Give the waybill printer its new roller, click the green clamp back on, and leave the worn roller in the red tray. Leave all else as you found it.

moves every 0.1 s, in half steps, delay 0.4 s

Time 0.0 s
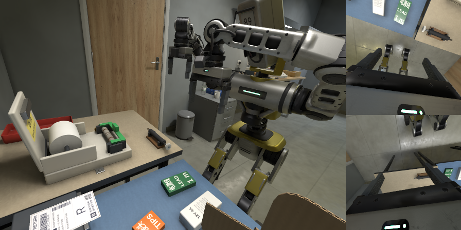C523 R508533448500600500566500425110e528491516 L529545374500600500434500575110e591502339

hold
B500500497
B500500488
B500500476
L499500502 B500500464
R501500503 B500500453
L499500502 B500500443
B500500436
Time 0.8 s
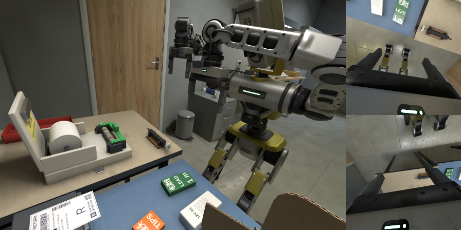C523 R508533452500600500564500423110e531491519 L527545377500600500436500577110e588502340

B500500430
B500500425
B500500422
B500500421
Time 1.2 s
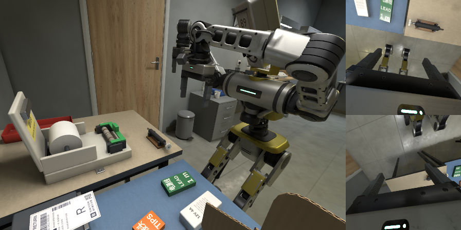C523 R512533468500600500550500414110e546492531 L518545391500600500450500586110e572502345

B500500422
B500500426
B500500431
R500500500 L500500500 B500500438
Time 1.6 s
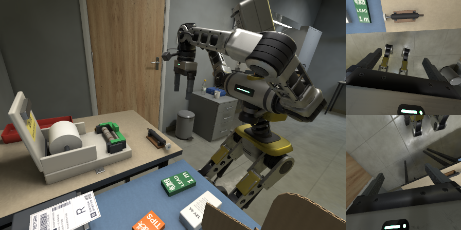C523 R522533489500600500529500404110e569492542 L510545413500600500471500596110e552502355

B500500446
B500500456
B500500467
R498500499 B500500479
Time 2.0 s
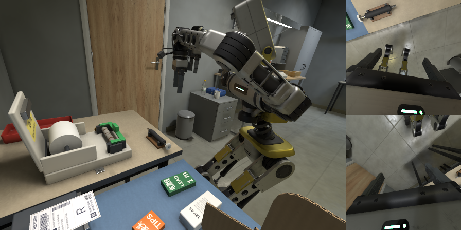C523 R535533506500600500509500400110e592492548 L507545434500600500491500600110e537502369

L499500497
B504500506
R499500497 B512500521
R496500498 B522501536
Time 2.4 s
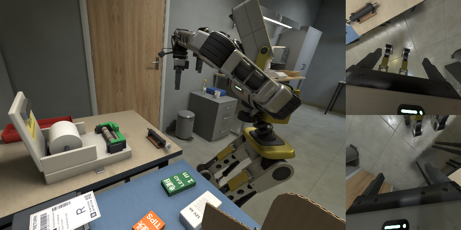C523 R542533513500600500498500400110e603492549 L507545444500600500502500600110e530502377

L496502498 B531501550
R496500498 B537502561
L499500497 B541503568
B543503572
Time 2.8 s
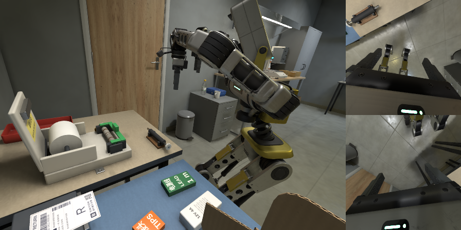C523 R534533510500600500504500400110e593492549 L502545439500600500497500600110e529502372

B543503572
B540502567
B535502559
B528501548
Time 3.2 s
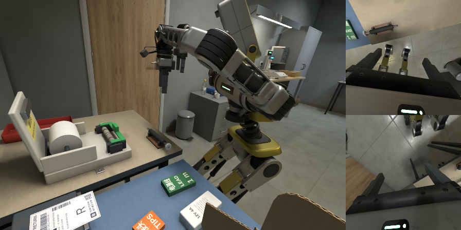C523 R500533489500600500526500403110e554491542 L485545413500600500474500597110e526502356

B520501534
B511500518
L501500503
R503500504
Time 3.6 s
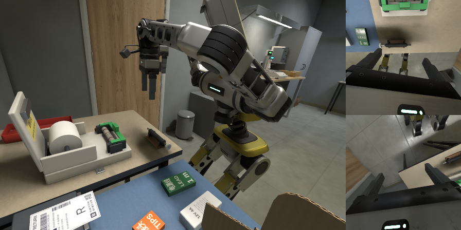C523 R480533471500600500540500408110e520491530 L477545394500600501460500592110e526502342

L501500503
hold
hold
hold
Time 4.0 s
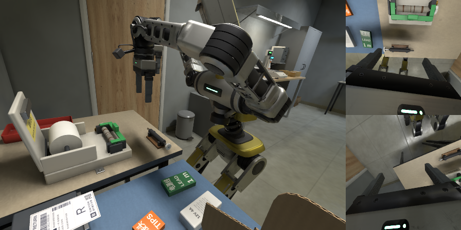C523 R476533467500600500543500410110e514491527 L476545390500600500457500590110e526502340

R507498474468490501460 L477512492500522500460
R515494451436482500460 L453524481500548500460
R515496451427482497460 L441530479500568500460
R514500462432488495475 L441528479500578500462
R510502473448492495500 L447528480500580500500e475528521
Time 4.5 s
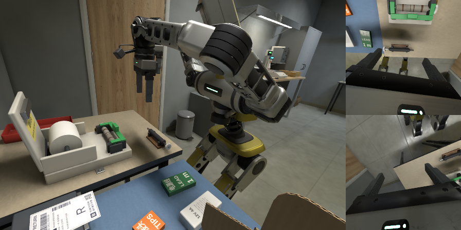C523 R476533467500600498544498410105e514495530 L475545390500600500459500591110e525503340

R504504484464496494500 L452530483498578499500e482524520
R501506482468498492500e415652463 L458536482499580502500e480528516
R495508472464498487500e422648446 L458548484499582502500e482534513
R480506448458498473500e453608452 L465562488499578502500
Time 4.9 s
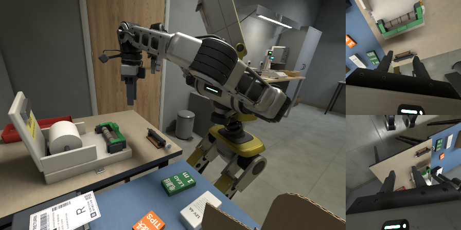C523 R479533457505584446553452430045e505525540 L462552385501600501515499599040e519511343

R467500418451496455500e467574455 L478574490500568500500
R460496415466498454500e469534465 L488574493500544500500
R461494429488504464500e460498465 L495562497500518500500
R456492435509514466500e443482449 L500536500
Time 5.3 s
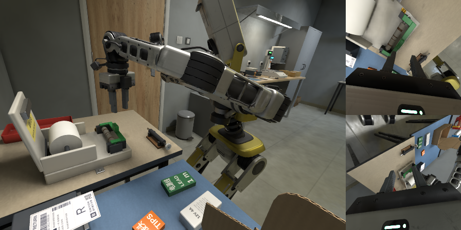C523 R479534452511569429549434444045e490554532 L454560382500600500562500578040e515518346

R443492428520520463500
R429500421529528459500
R419510419536534458500e437464414
R407522424542540464500e446454414
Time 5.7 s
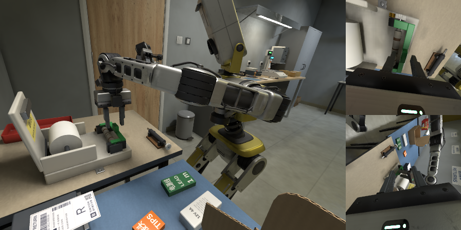C523 R471533436528549417525413457045e481557522 L452575381500600500581500559040e514524345

R399534434545544467500
R394546447544548474500
R389554461544552483500
R386562479544554490500
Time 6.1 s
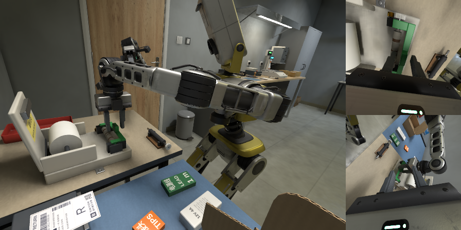C523 R455534419528558424489423437045e466550503 L452575381500600500581500559040e514524345

R386566497545552497500
R389566524550552504500
R396562553557550508500
R424548577564542503500
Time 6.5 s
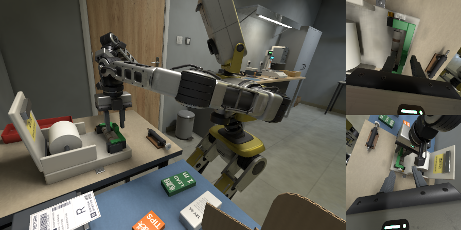C523 R433544408516577439453451427045e461542487 L452575381500600500580500559040e514524345

R458530591570532492500
R483512568552520492500
R495502534522508496500
R498502512505502498500
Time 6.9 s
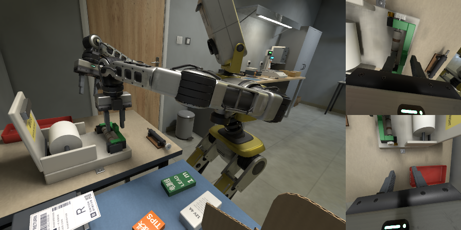C523 R409559417497597477426482436045e460533475 L452575381500600500580500559040e514524345

hold
hold
L500500500500500500460
hold
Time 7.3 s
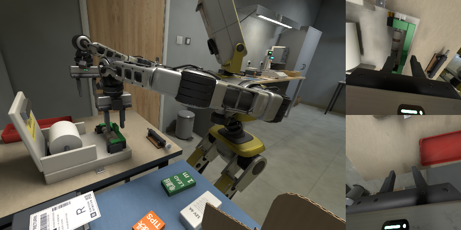C523 R407560426500600500420500440045e460529469 L452575381500600500580500559040e514524345

hold
hold
hold
R514500483496500498500 L500488500
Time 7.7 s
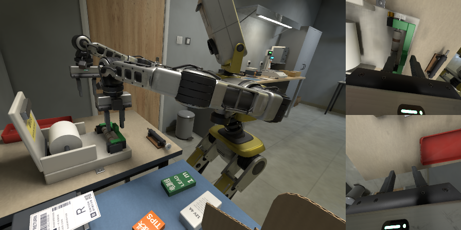C523 R407560426500600500420500440045e460529469 L452575381500600500580500559013e514524345

R535502457492500493500e503500504 L500470500
R555504432483500489500e499500502 L508442493
R572506414476500482500e498508499 L523432483
R581508401469500477500e499522497 L544442460
R587506395464500474500 L570462438500500500500
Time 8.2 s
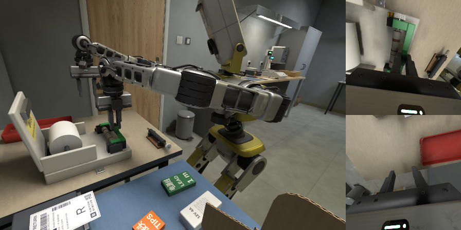C523 R409561423501600498420500440045e460529469 L452574381500600500580500559013e514523345

R588512393463500471500 L587484424
R584522395465500472500 L590498422
R564548419471500478500 L591506420e584504411
R541574449477500483500 L591506420
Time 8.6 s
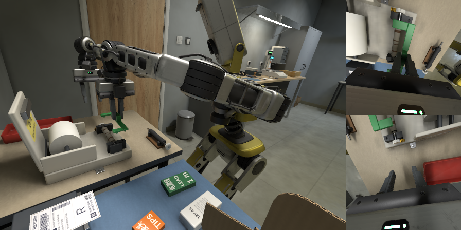C523 R425562404515597480420500441045e460533468 L458562375500600500581500559013e521517335

R520578476485500490500 L590506422
R507566492 L590508422
R501540498 L590508422
R498516499 L589508423e603518456
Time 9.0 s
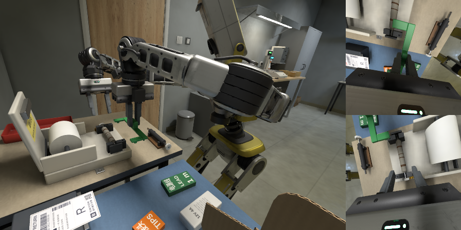C523 R440569385531586459420500441045e460545466 L478561358499600500580501559013e539518315

R497502501 L578508431
R499500502 L565506442
L541502463
L518500484
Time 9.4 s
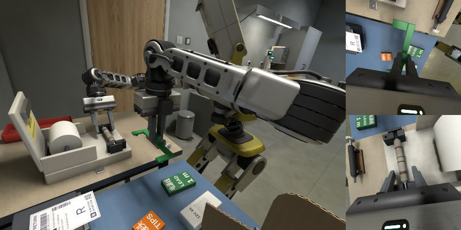C523 R442581383534582455420500441045e461551468 L497562341499600500580501559013e560522303

hold
hold
R502500501500500500460
R504500502500500500460
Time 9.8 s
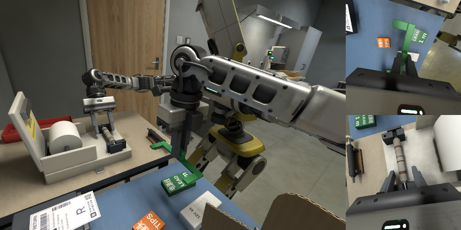C523 R442581383534583455420500441045e461551468 L509563331500600500581500559013e572525300

R502500501500500500460
R500496500
R500476500
R497456505500502500500
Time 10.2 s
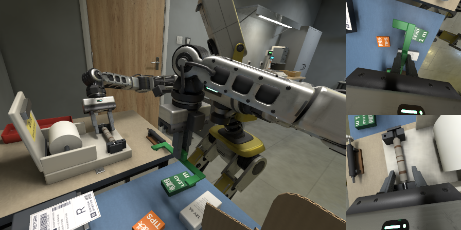C523 R442581383534583455420500441045e461551468 L509563331500600500581500559013e572525300

R481446526506516497463
R462448552514532491500
R443460576516546491500
R431474590516554491500
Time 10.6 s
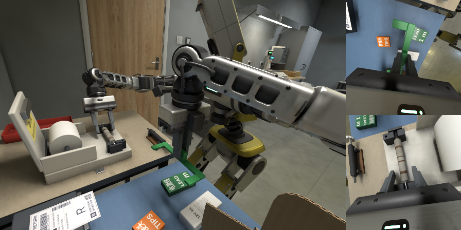C523 R442578383533583455420500441022e460549468 L508563331500600500581500559013e572525300

R420480589511562492500
R412482575506568497500
R394496540504576500500
R378514507503580504500
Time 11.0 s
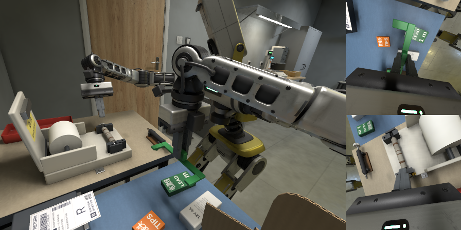C523 R431568398524586455405510469000e460543477 L508563331500600500581500559013e572525300

R373528483502582508500
R375532475502584513500
R379530475498582520500
R386530479498574524500
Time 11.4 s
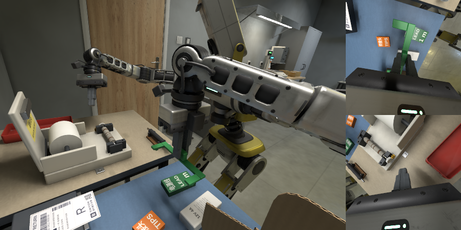C523 R412566409503587451402512516000e460540482 L509563331500600500580500559013e572525300

R417538485498552520500
R452542488499528511500
R478532495499512506500
hold
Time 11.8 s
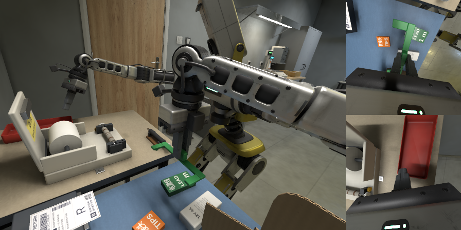C523 R386573405467586460428504569000e460539469 L509563331500600500581500559013e572525300

hold
R501500498
hold
hold
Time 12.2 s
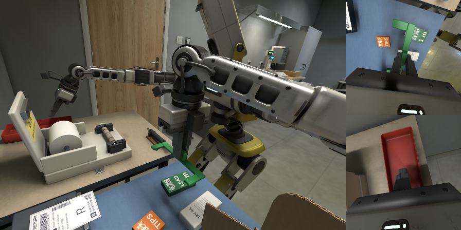C523 R376579403453582468443500582000e460541463 L508563331500600500581500559013e572525300

R510478494500490500540
R525456488500476500540
R556452480500460500539
R587466470501444498500
R606478464501430498500
